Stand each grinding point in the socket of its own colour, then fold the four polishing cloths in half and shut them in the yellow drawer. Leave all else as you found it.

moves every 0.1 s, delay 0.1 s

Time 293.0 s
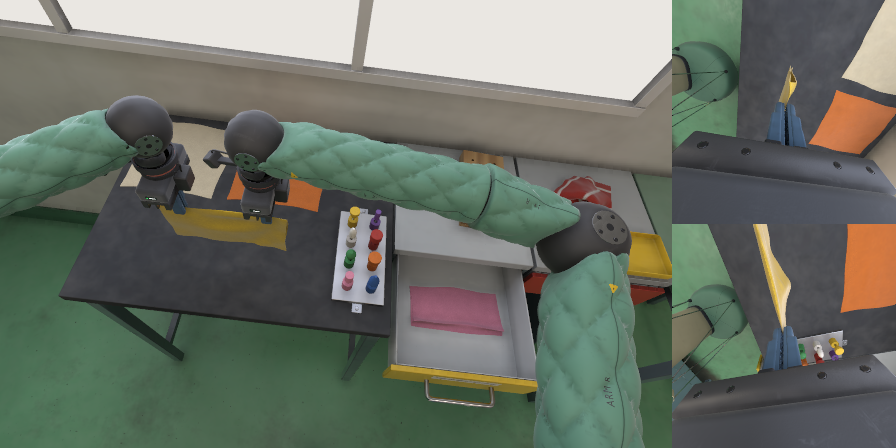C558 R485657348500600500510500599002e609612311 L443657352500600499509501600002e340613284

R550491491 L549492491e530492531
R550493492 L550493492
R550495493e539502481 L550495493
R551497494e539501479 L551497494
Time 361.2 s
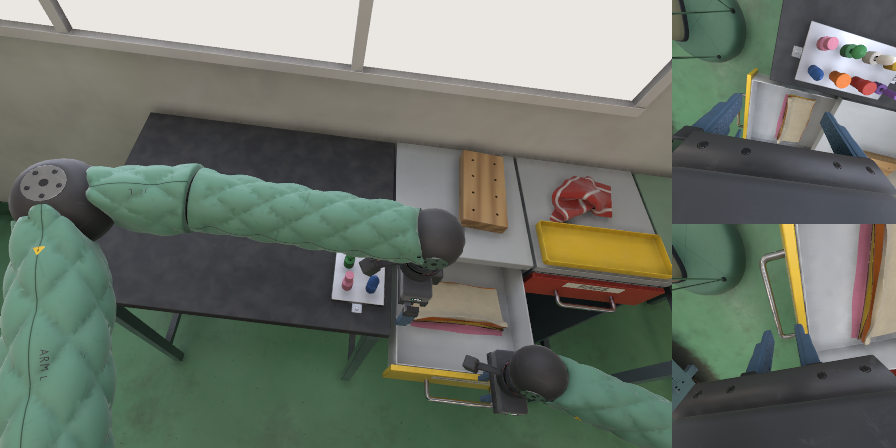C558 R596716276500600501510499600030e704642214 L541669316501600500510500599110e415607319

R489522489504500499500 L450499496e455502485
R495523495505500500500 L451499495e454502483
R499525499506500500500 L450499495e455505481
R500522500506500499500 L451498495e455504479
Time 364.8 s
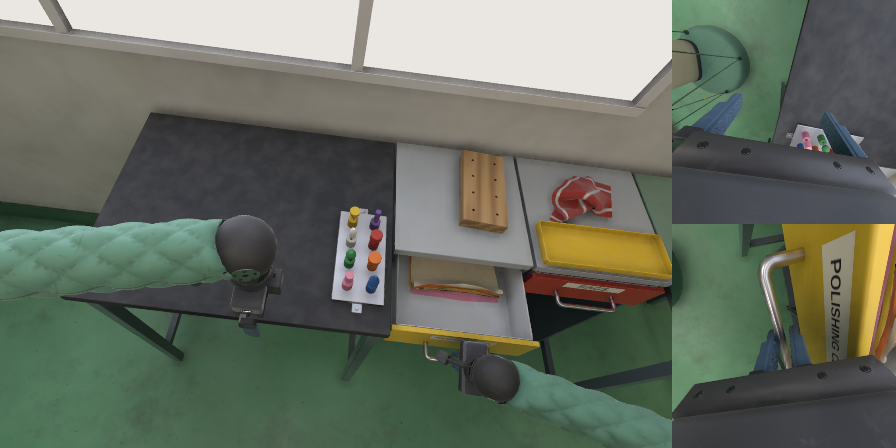C558 R597742300503594534509466594016e699655220 L479669311500600500510500599110e356611283

R502497524504500499500
R502497523503500500500
R502497523503500500500
R503497524503500500500
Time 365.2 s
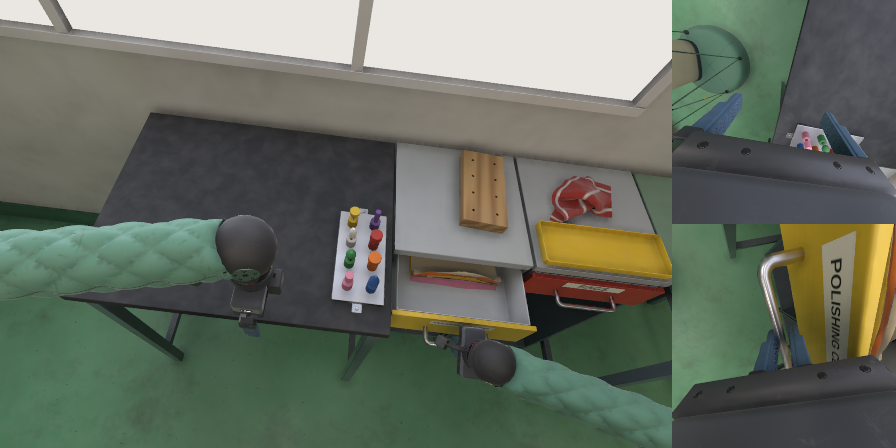C558 R598742311504593538509462592016e697655225 L479669311500600500510500599110e356611283

R503497523503500499500
R503498523
R502498523503500500500
R502497523503500500500
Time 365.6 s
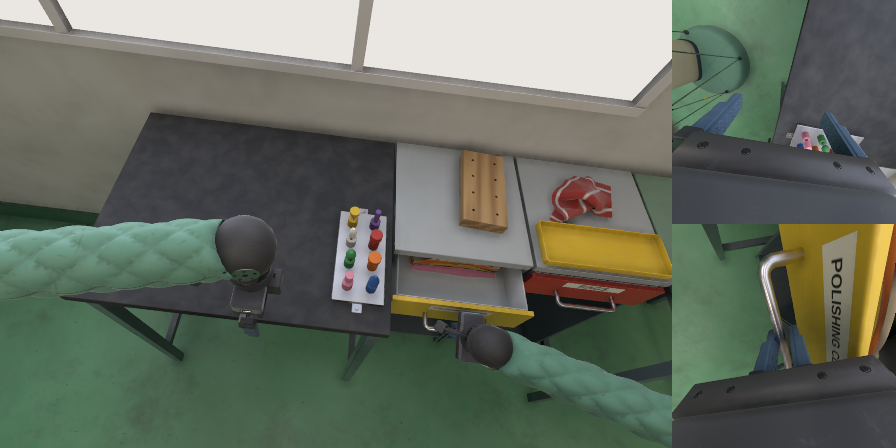C558 R599742320504591541509459591016e696656229 L479669311500600500510500599110e356611283

R503497523503500500500
R503497524e493501515
R503497523503500499500e493500515
R502497523503500499500
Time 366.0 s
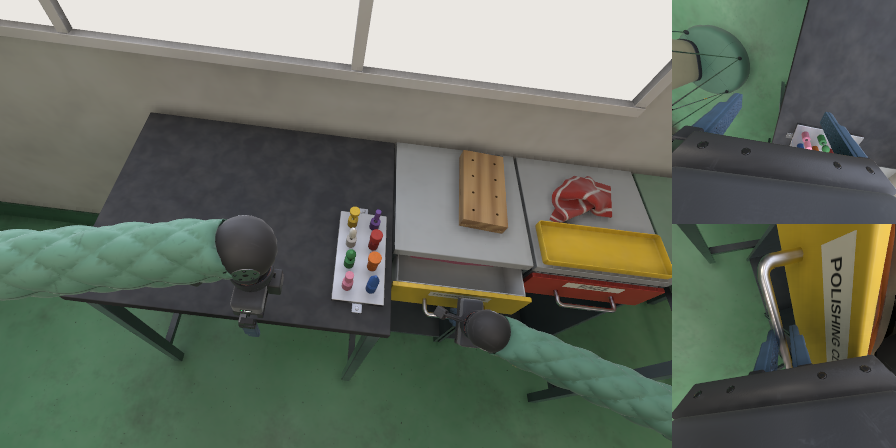C558 R600742330504590543509457590016e694656233 L479669311500600500510500599110e356611283

R502497523503500499500
R502497522503500500500
R502497517
R501497511
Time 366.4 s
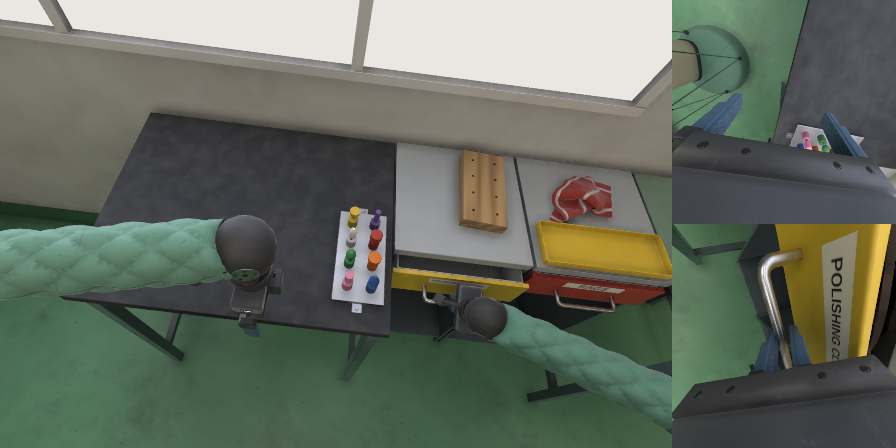C558 R601742338505589546509454588016e692657236 L479669311500600500510500599110e356611283

R501497506
hold
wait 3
R500498501
R500498502
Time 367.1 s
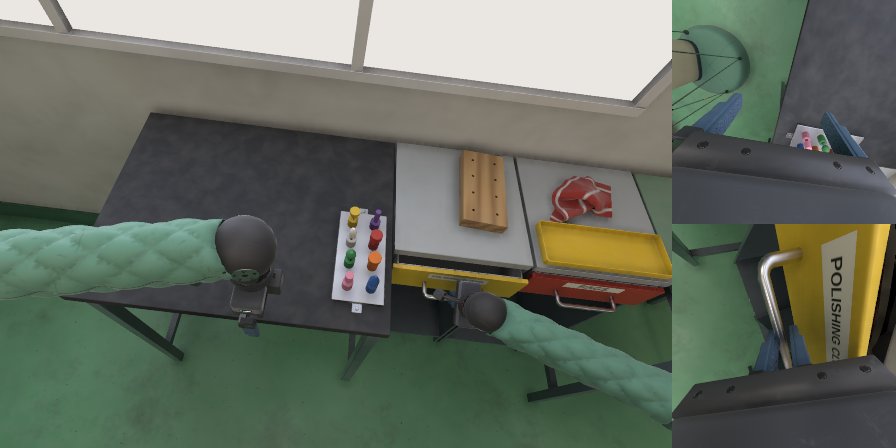C558 R601742340505589546509454588016e692657237 L479669311500600500510500599110e356611283

R500498503
R500498503
R500498503
R500498504
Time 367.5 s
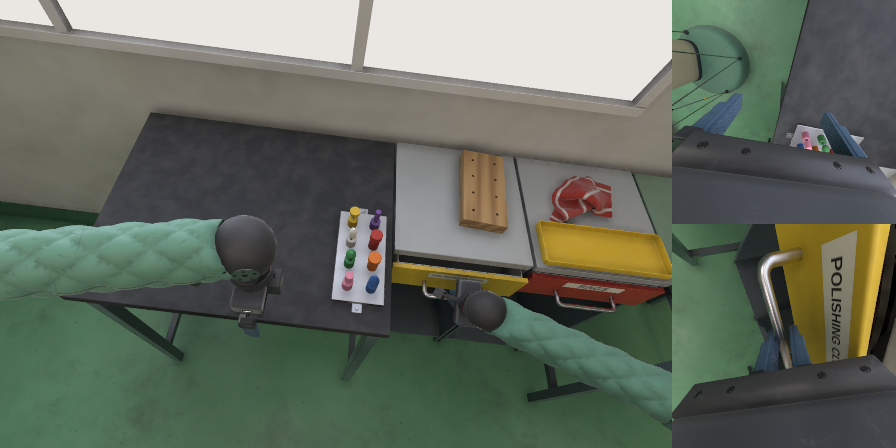C558 R601742341505589546509454588016e691657237 L479669311500600500510500599110e356611283

R500498504
R500498504
R500498503
R500498503
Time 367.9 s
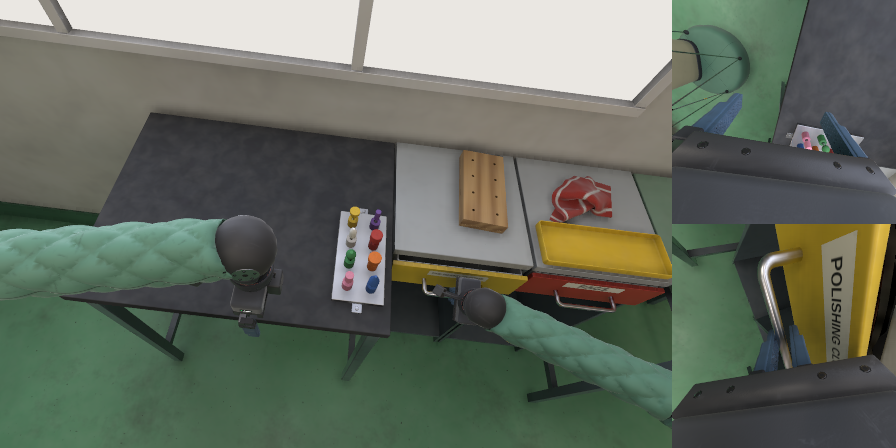C558 R601742343505589546509454588016e691657238 L479669311500600500510500599110e356611283

R500498503
R500498503
R500498503
R500498503
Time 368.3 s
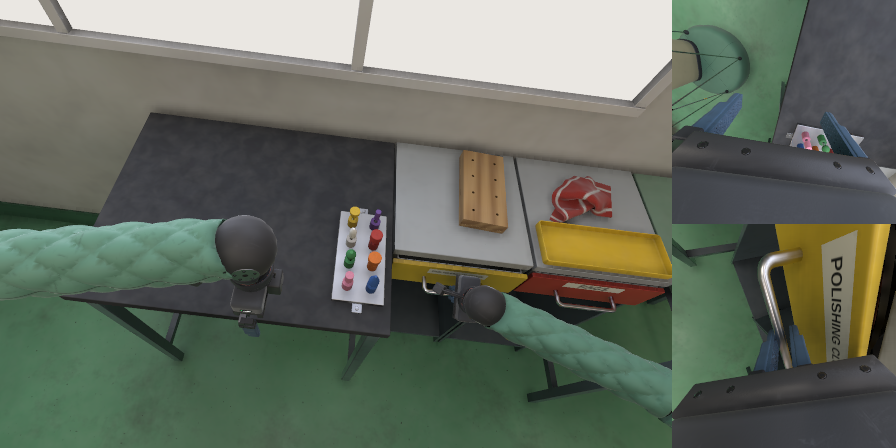C558 R602742344505589546509454588016e690657239 L479669311500600500510500599110e356611283

R500498503
R500498503
R500498504
R500498503
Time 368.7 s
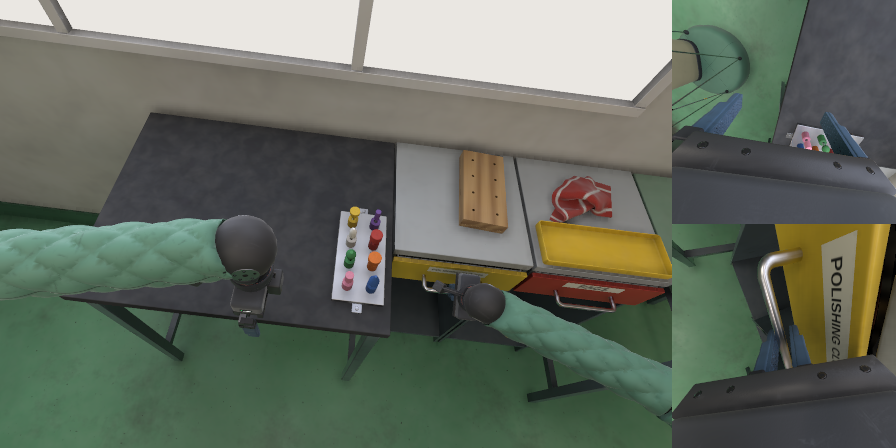C558 R602742345505589546509454588016e690657240 L479669311500600500510500599110e356611283

R500498503
R500498503
R500498504
hold
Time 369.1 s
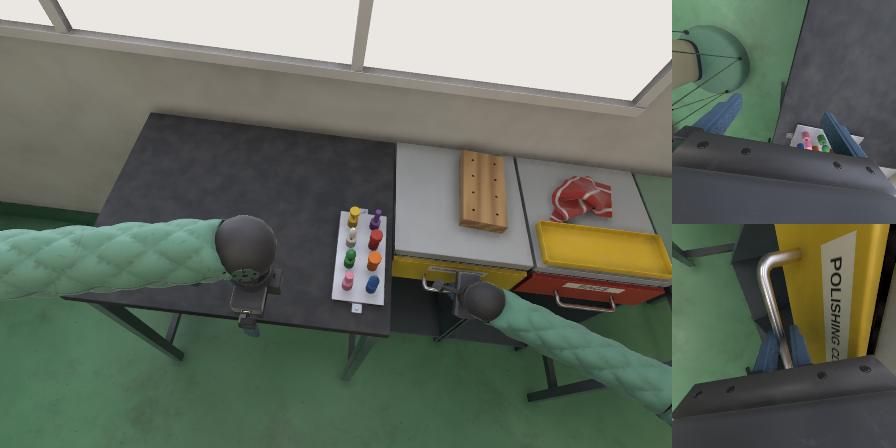C558 R602742346505589546509454588018e690658240 L479669311500600500510500599110e356611283

R500499500500500500500
R500498500501500500500
R500498500
hold
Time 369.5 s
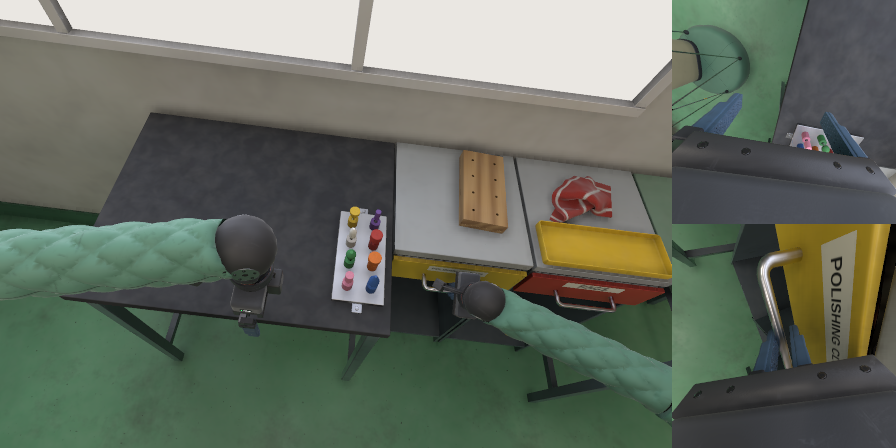C558 R602742346504589546509454588017e690658240 L479669311500600500510500599110e356611283

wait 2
R500498500501500500515
hold
R500498499
hold
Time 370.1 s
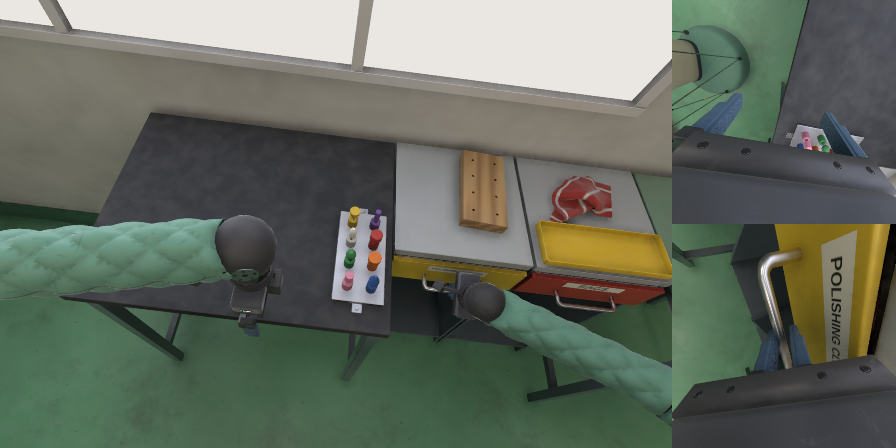C558 R602742346504588546509453588029e690658240 L479669311500600500510500599110e356611283

hold
R500499498
hold
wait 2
R499495497
